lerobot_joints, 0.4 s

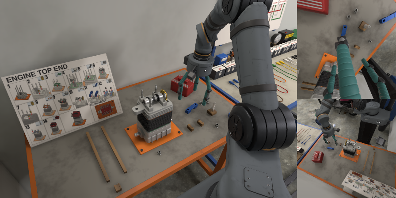R joints 51 -26 39 97 -13 52 -19, 515 -281 130, -1 1 -100, -33 -94 -1, 108. Torso joints 789. Base. Camera 36 242 684, 65 -39 -65, -50 -87 2
{"j1.pos": 50.9, "j2.pos": -26.4, "j3.pos": 38.8, "j4.pos": 97.2, "j5.pos": -13.3, "j6.pos": 52.3, "j7.pos": -19.4, "grip.pos": 85, "t1.pos": 789.4, "forward.pos": 0.0, "left.pos": 0.0, "turn_left.pos": 0.0}

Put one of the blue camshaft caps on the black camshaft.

{"j1.pos": 52.3, "j2.pos": -23.2, "j3.pos": 52.1, "j4.pos": 90.6, "j5.pos": -10.6, "j6.pos": 43.5, "j7.pos": -23.8, "grip.pos": 85, "t1.pos": 789.5, "forward.pos": 0.0, "left.pos": -0.1, "turn_left.pos": 0.0}
